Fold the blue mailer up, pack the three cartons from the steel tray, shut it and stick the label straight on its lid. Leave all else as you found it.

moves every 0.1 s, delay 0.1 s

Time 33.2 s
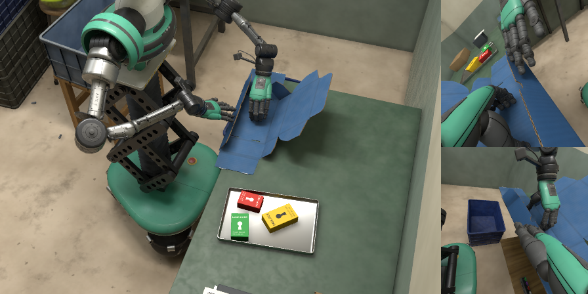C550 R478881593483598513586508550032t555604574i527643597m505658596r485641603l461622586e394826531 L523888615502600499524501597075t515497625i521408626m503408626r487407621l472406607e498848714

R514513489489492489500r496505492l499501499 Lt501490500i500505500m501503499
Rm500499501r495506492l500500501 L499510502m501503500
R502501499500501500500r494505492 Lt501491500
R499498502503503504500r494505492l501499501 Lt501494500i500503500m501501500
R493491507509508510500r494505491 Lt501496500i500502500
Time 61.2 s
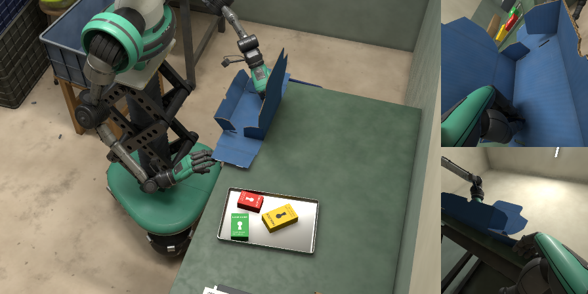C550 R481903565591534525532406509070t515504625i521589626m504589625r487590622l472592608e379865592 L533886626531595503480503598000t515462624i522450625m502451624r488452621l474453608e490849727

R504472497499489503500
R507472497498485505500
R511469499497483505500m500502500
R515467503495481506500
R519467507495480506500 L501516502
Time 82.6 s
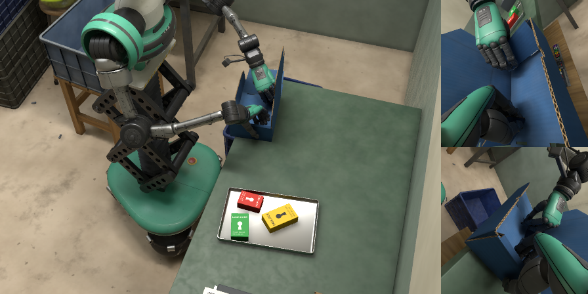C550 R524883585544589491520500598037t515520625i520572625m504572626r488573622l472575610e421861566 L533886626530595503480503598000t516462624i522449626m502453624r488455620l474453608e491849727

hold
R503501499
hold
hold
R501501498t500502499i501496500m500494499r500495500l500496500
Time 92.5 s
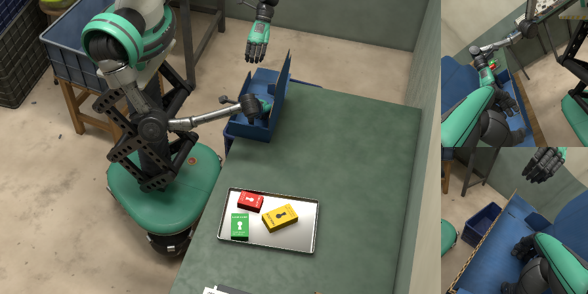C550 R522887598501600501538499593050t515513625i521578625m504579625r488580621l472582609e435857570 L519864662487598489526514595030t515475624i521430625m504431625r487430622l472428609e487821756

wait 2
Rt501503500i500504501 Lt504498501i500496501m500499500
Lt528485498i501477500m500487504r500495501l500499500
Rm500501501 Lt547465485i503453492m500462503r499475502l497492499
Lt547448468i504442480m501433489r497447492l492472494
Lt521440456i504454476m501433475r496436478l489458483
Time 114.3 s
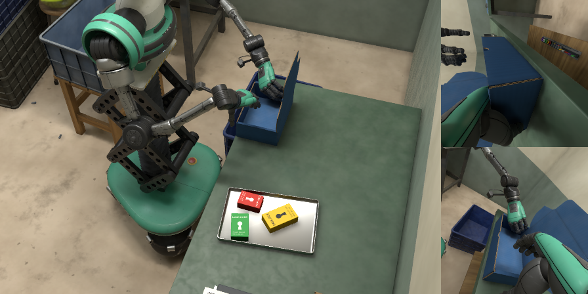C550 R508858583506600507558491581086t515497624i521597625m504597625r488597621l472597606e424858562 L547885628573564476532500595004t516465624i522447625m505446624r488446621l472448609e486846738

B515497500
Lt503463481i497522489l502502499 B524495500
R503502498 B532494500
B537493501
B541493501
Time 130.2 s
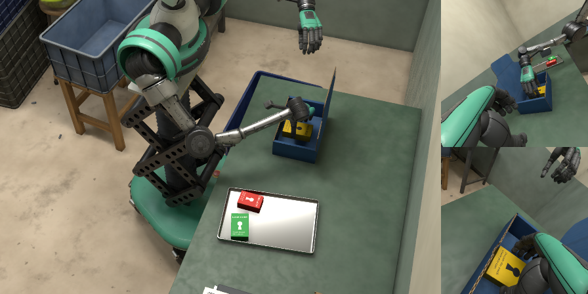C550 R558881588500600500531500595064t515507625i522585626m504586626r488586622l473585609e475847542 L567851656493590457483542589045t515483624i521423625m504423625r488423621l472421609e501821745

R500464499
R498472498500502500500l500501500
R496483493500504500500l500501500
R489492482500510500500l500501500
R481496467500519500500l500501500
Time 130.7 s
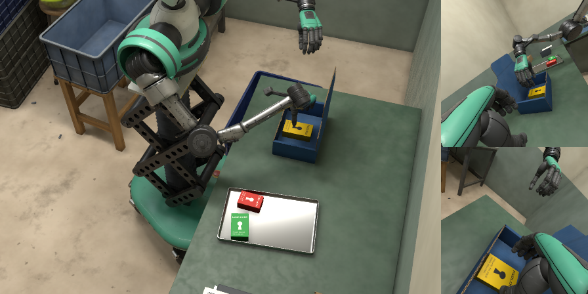C550 R557866587500600500533500594063t515507625i522585626m504586626r488586622l473587609e477843539 L567851656493590457483542589045t515483624i521423625m504423625r488423621l472421609e501821745

R472497452500529500500l500501500
R464497440500537500500
R459498431500543500500e427502472
R455498426500547500500e421495476
R454498424500550501500e422487482
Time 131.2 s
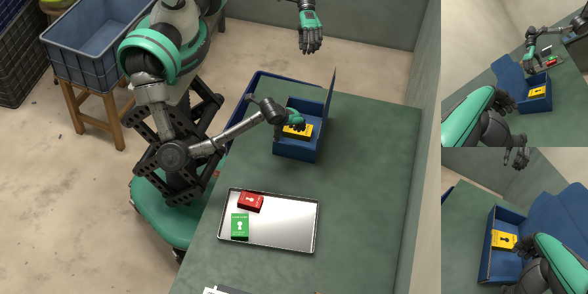C550 R543864562501600500575499566063t515508625i522585626m504586626r488586622l472588609e451846526 L567851655493590456483542589045t515483624i521423625m504423625r488423621l472421609e501821745

R454498424500550501500e427481488
R457499427499547501500e438482496
R460500434499542501500e451487503
R467500444499534501500e465494507
R474500457500525501500
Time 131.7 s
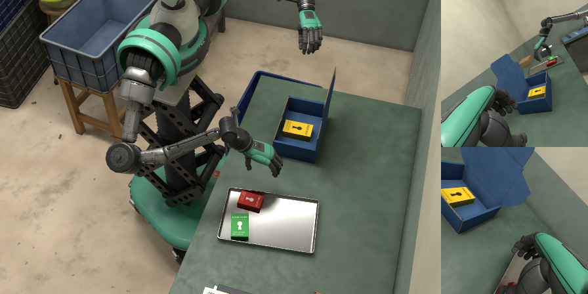C550 R522863526501600500600499491063t515508625i522585626m504586626r488586622l472588609e417839521 L567851656493590456483542589045t515483624i521423625m504423625r488423621l472421609e501821745

R483501471500516501500
R492501486499508501500
R497501495499503501500
hold
hold
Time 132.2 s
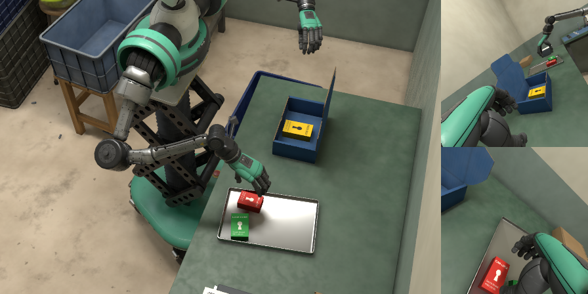C550 R515863513500600500594500466063t515508625i522585626m504586626r488586622l472588609e410839523 L567851656493590457483542589045t515483624i521423625m504423625r488423621l472421609e501821745

hold
hold
R500503500t500497500i499504500m500504500r500504500l500503499
R500508501t500491500i499510500m500509500r500510500l500508497
R500514501t500486500i500515500m500514500r500513500l500512496
R501518501t500486499i500510500m500513499r500511500l500511496
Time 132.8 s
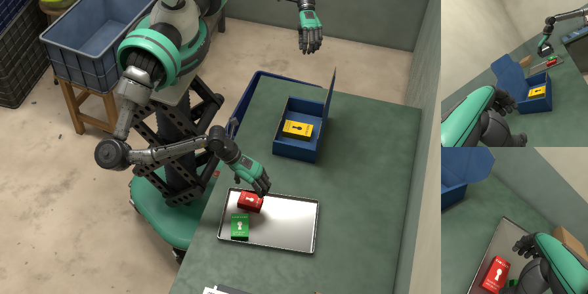C550 R515865513500600500594500466075t515502625i521592626m504592626r487592622l472593607e410839523 L567851656493590457483542589045t515483624i521423625m504423625r488423621l472421609e501821745

R501521502500499500500i500507499r500509500
R501523502
R500523502t500499500
R500522501
R500519501
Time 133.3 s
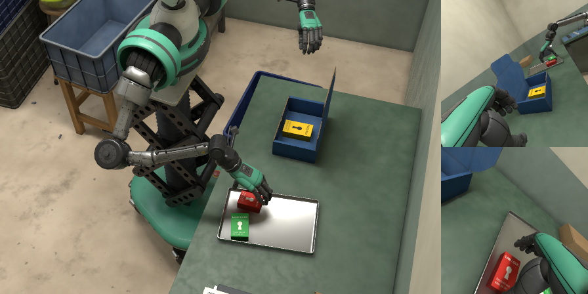C550 R515876514500600500594500466096t515491624i521602625m503603625r487604622l473600604e409842526 L567851656493590457483542589045t515483624i521423625m504423625r488423621l472421609e501821745

R500517500
R500513500
R500510500
hold
hold
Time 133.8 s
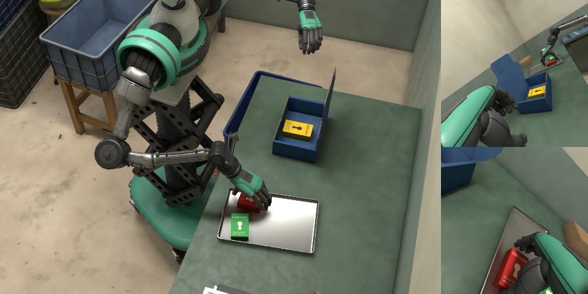C550 R516883514500600500594500466096t515491624i521602625m503603625r487604622l473600604e408844528 L567851656493590457483542589045t515483624i521423625m504423625r488423621l472421609e501821745

hold
R500500500t500503500i500497500m501496500r500498500l500497501
Rt500509500i500491500m501491500r500493500l500493503
Rt500512500i500488500m500487500r500489500l500489504
R500500500t500512500i500489500m500487501r500489500l499494502
Rt500505500i500499500m500498500r500491500l499498501
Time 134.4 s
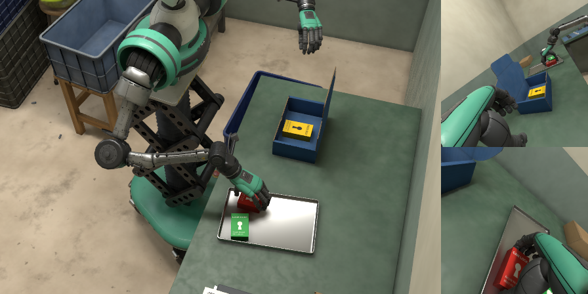C550 R516883514500600500594500466076t515501624i521592626m504592625r487595622l473588609e408844529 L567851656493590457483542589045t515483624i521423625m504423625r488423621l472421609e501821745

Rt500504500i500500501m500501500l499503499
Rt500509501i500498501m500500499
Rt500512501i500494500m500497500r500499500
hold
R500501500t500512500i500493500m500496500r500498500l500501499
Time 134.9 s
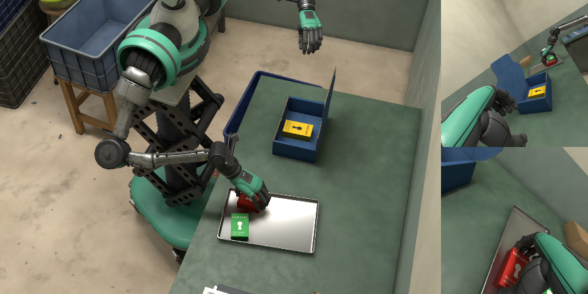C550 R516883514500600500594500466071t516505625i521590626m504591625r487590622l473587610e408844529 L567851656493590457483542589045t515483624i521423625m504423625r488423621l472421609e501821745

hold
Rm500496500
Rl499503499
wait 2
R500496500
R499490500
R500480500
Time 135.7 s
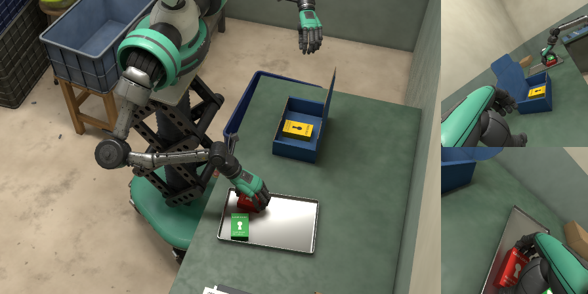C550 R515883514500600500594500466071t516505625i521590626m504591625r487590622l473584611e408844528 L567851656493590457483542589045t515483624i521423625m504423625r488423621l472421609e501821745

R499471501
R496456502
R493448505
R497460510
R505480516
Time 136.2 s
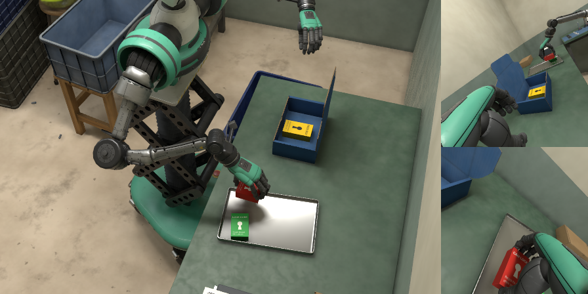C550 R514867515500600500594500466071t516505625i521590626m504590625r487590622l473584611e408840525 L567851656493590457483542589045t515483624i521423625m504423625r488423621l472421609e501821745

R517495529
R528499543
R539500559500499499500e551518498
R546500569501499499500e566529510
R552501579e579533524
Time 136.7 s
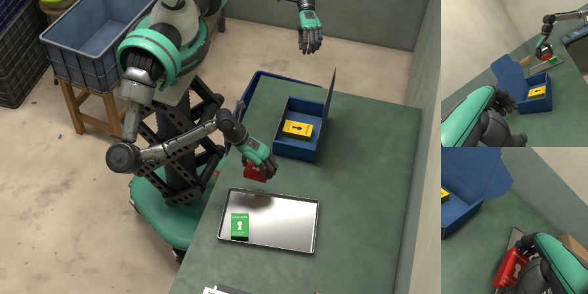C550 R523863532499600500594500467071t516505625i521590626m504590625r487590622l473584611e421842522 L567851655493590457483542589045t515483624i521423625m504423625r488423621l472421609e501821745

R555501584
R556500587500498499500
R555500585
R552501580t498511500r501498500
R547501574e561488538
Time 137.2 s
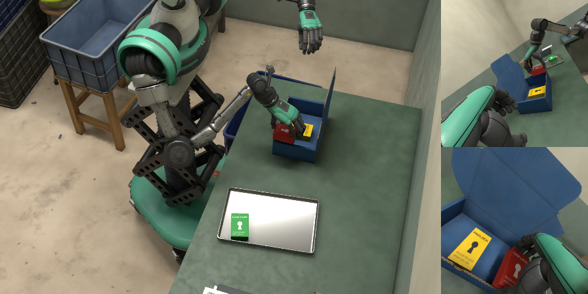C550 R549864573499600500595500468071t516505625i521590626m504590625r487590622l473584610e461854540 L568851656493590457483542589045t515483624i521423625m504423625r488423621l472421609e501820745

R540501562501499499500e551477523
R532501548e539478519
R520501530501499500500
R510501517
Rt500512500
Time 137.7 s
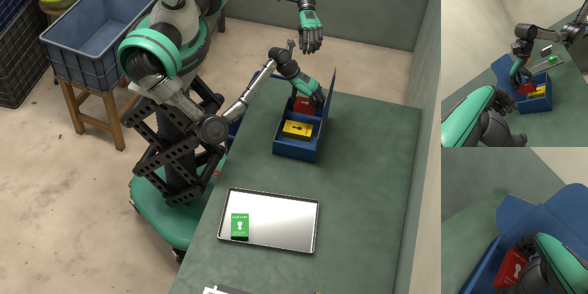C550 R567864602500600499595500469071t515505625i521590626m504590625r488590622l473585610e484846556 L568851656493590457483542589045t515483624i521423625m504423625r488423621l472421609e501820745

R501500501
hold
hold
hold
hold
R500504500
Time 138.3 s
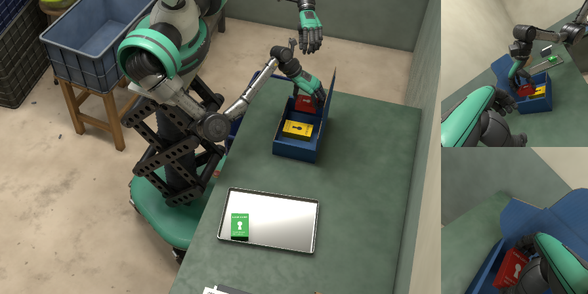C550 R568865603500600500595500469071t515505625i521590626m504590625r488590622l473585610e485846557 L567851656493590457483542589045t515483624i521423625m504423625r488423621l472421609e501821745

R500510500t501512500r500498500
R500518500500499500500
R500523500
R500526500
R500524500
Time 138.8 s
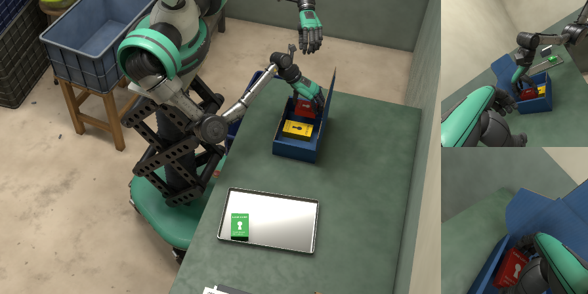C550 R568873603499600500595501470071t516505625i521590626m504590625r488590622l473585610e483848557 L567851656493590457483542589045t515483624i521423625m504423625r488423621l472421609e501821745

R500521500
R500518500500499499500
R500516500
R499513500
R500507500
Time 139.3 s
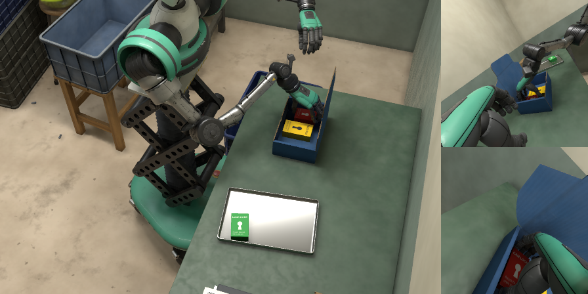C550 R568883603500600500596500471071t516505625i521590626m504590625r488590622l473585610e480851557 L567851656493590457483542589045t515483624i521423625m504423625r488423621l472421609e501821745

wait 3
Rt500506500i500497500m500498500r500499500l500501500
Rt499500500i500499500m500499500r500500501l500499500
Rt500499500i500501500m500501500r500501500l500501500
R500500500t500499500i500502500m500502500r500502500l500502499
Rt500499500i500503500m500503500r500503499
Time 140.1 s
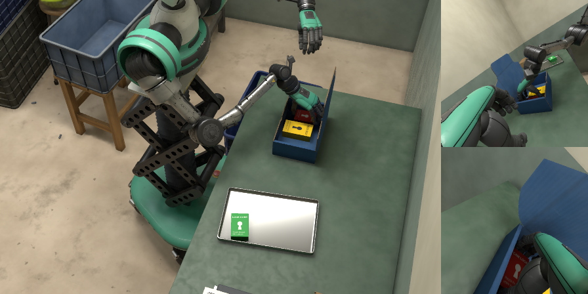C550 R568884603500600500596500471073t515503625i521591626m504591625r487591622l473585610e479852557 L567851656493590457483542589045t515483624i521423625m504423625r488423621l472421609e501821745

Rt500498500i500503500m500503500r500503500l500503499
Rt500497500i500501500
Rm500502500r500502500l500503499
R499497500i500501500l500505498
R499492500t500499500
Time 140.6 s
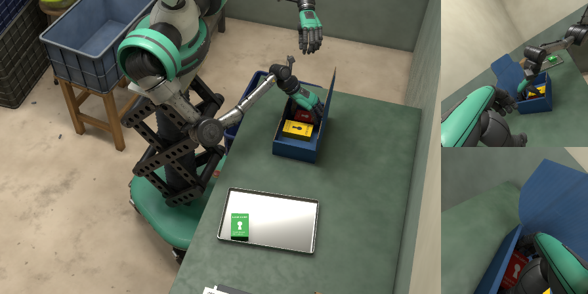C550 R568884603500600500596500471080t516500625i521593626m504595625r487595622l473590609e479852557 L567851656493590457483542589045t515483624i521423625m504423625r488423621l472421609e501821745

R500483500r500501500e506494497
R500471500
R500464500l500501500
R500463500
R499471497500499501500t500499500l500502500
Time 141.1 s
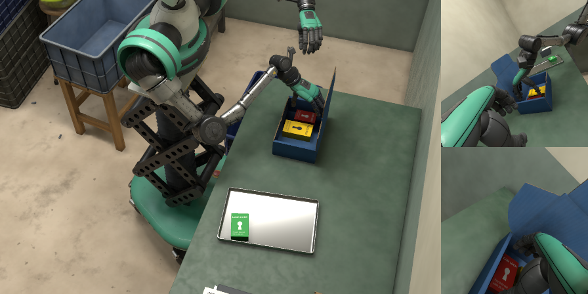C550 R568872603500600500596500471081t515499625i521595626m504595625r487596622l473595607e482849556 L567851656493590457483542589045t515483624i521423625m504423625r488423621l472421609e501821745

R496480493500496500500
R491488482500489500500
R484492467500480500500
R476494451500471501500l499502499
R469495439500464501500e451490438
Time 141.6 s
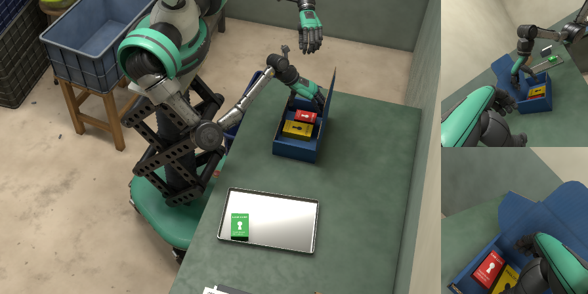C550 R564864594500600500599500490082t515498625i521595626m504595625r487596622l473594607e480847549 L568851656493590456483542589045t515483624i521423625m504423625r488423621l472421609e501821745

R464497430500459501500
R461497424500456501500
R459497423500457501500
R459497423501459501500
R460499427501464501500
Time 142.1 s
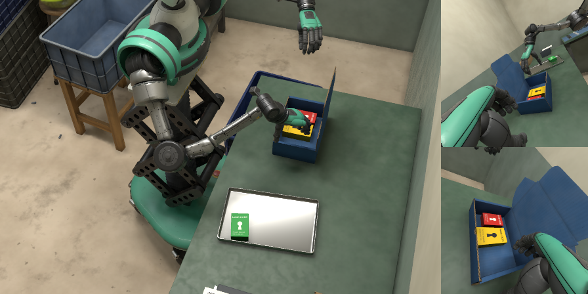C550 R546862558500600499582501557082t515498625i521595626m504595625r487596622l473593608e454838520 L567851655493590456483542589045t515483624i521423625m504423625r488423621l472421609e501821745

R462500430501469501500
R459502431501472501500
R455503428501472502500
R451505426500473502500
R449505425500473502500
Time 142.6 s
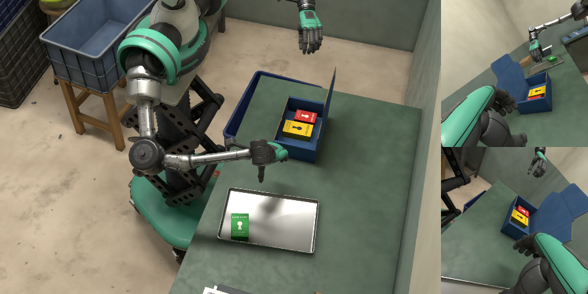C550 R526862522501600500543500590082t515498625i521595626m504595625r487596622l473593608e439828511 L567851656493590456483542589045t515483624i521423625m504423625r488423621l472421609e501821745

R451506430501475501500
R456505437501478501500
R465504451500483502500
R475503467500489502500e505490496
R486503482500494502500e502491497
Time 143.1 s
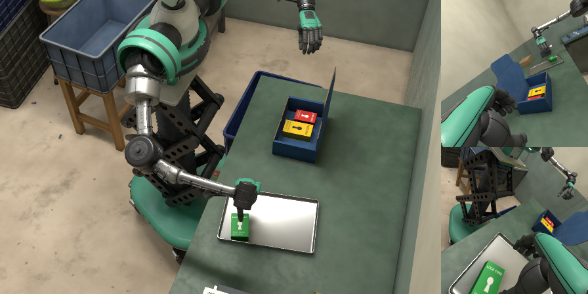C550 R506863491501600501507499600082t515498625i521595626m504595625r487596622l473593608e437822509 L567851655493590457483542589045t515483624i521423625m504423625r488423621l472421609e501821745

R493501492
R498500498499499501500
R500500500
hold
hold
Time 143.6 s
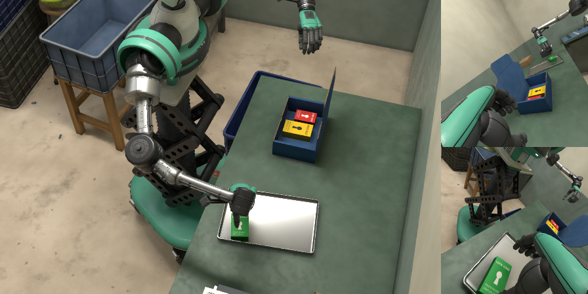C550 R503864488500600500504500600082t515498625i521595626m504595625r487596622l473593608e438819508 L567851656493590457483542589045t515483624i521423625m504423625r488423621l472421609e501821745

hold
R500504500t500494500i500507500m500507500r500506500l500507497
R500508501t500490498i500511498m500511500r500511500l500509496
R501515502l499509495
R501520503500501500500l499506497
R501524503
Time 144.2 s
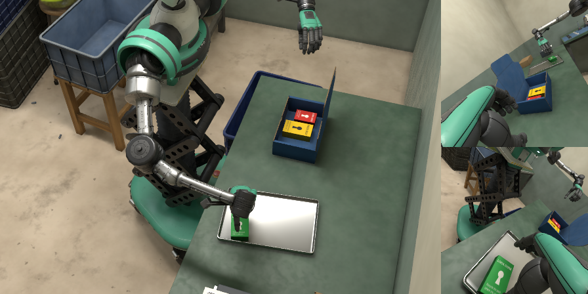C550 R504868489500600500504500600096t515489623i521602625m504605625r487606622l473601604e438820508 L567851656493590457483542589045t515483624i521423625m504423625r488423621l472421609e501821745

R500524502t500499500
R500522501
R500519501
R500517501
R500515501
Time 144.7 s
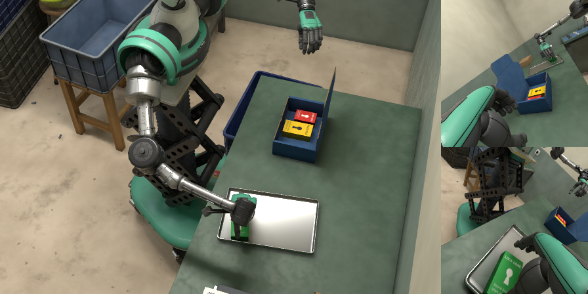C550 R504879489500600500505500600096t515487623i521602626m504606625r487607622l472604602e439824510 L567851656493590457483542589045t515483624i521423625m504423625r488423621l472421609e501821745

R500512501
R500508500
R500505502
R500502504
R500502507
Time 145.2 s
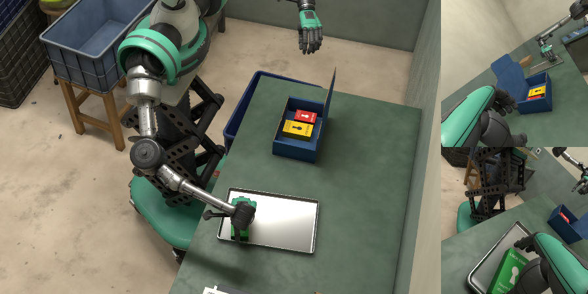C550 R504884490500600500505500600096t515486622i521602626m504606625r487607622l472604602e439826510 L567851656493590457483542589045t515483624i521423625m504423625r488423621l472421609e501821745

R500503508t500503501
R501504508
R501505507t500505502
R501504505
R500503503t500508503
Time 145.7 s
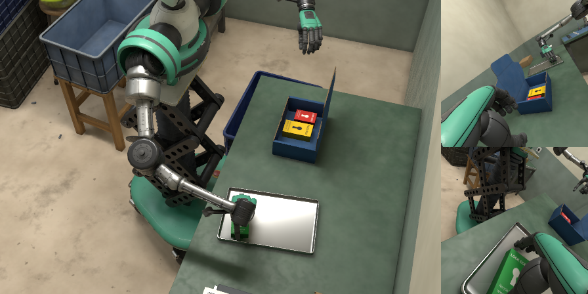C550 R504885493500600499505501600096t515482621i521602626m504606625r487607622l472604602e438827511 L567851656493590457483542589045t515483624i521423625m504423625r488423621l472421609e501821745

Rt500510503
hold
Rt500511504
R500501501
hold
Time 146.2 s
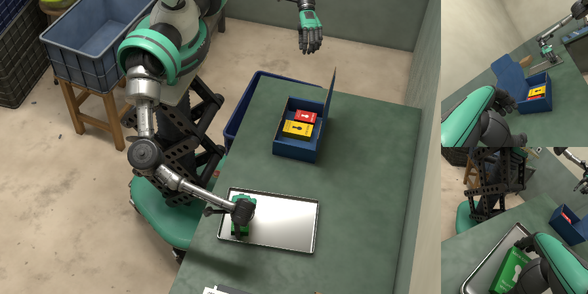C550 R504886493500600499505501600096t515489623i521602626m504606625r487607622l472604602e437827511 L567851656493590457483542589045t515483624i521423625m504423625r488423621l472421609e501821745

Rt499504501
Rt499503501
Rt499502500
hold
Rt500504501i500501500m500498500r500498500l500498501
R500500499t500501501i500495500m500492500r500492500l500494503
R500500498500501500500i500491500m500488500r500489500l500492504
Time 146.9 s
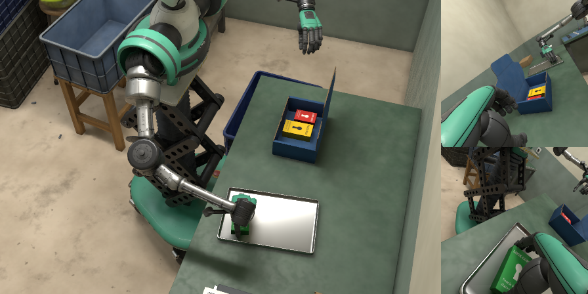C550 R504886494500600500505500600096t515492624i521602626m504606625r487606622l472604603e437827511 L567851656493590457483542589045t515483624i521423625m504423625r488423621l472421609e501821745

R500500497500502500500i500490499m500488500r500489500
R500501497500502500500t500502500i500499500m500501500r500495500
R500500497t500507502i500502501m500503500
R500500498500501500500t501512502i500500501m500502500
Rt501515502i500494501m500496500r500498500l501497501
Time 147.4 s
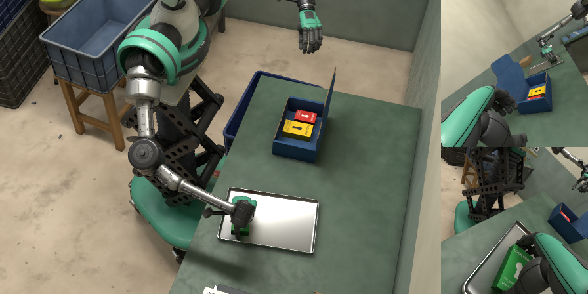C550 R504886493500600500507500600088t515494625i521596626m504597625r487594622l472596607e438827511 L567851656493590457483542589045t515483624i521423625m504423625r488423621l472421609e501821745

Rt500513501i500492501r500498500
R500499500t500509501i500491501r500497500
R500496500t499509501r500497500
R500488500
R500479500r500497500
